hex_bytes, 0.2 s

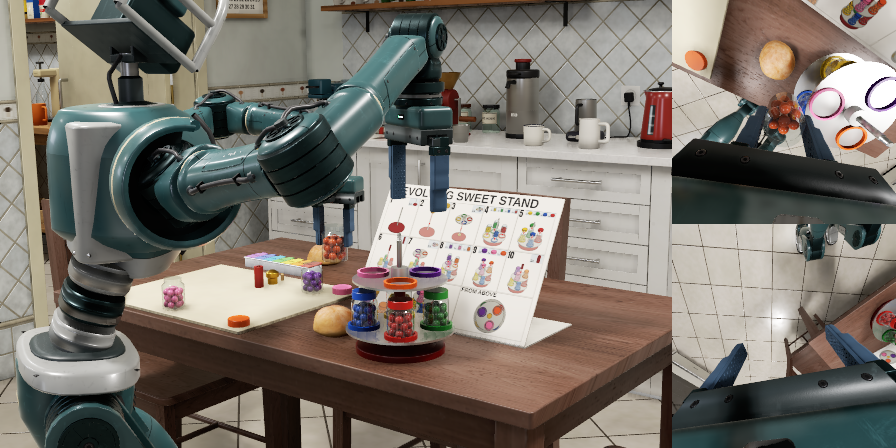R 104 204 1289, -1 100 0, -37 0 93, 110. L -11 370 1826, 1 100 0, 90 0 -44, 48. Base. Camera 575, 0 18 98, 100 2 0

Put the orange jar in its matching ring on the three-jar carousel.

80080080080080080000075AA3D7BA8067E77E1A4B800800800
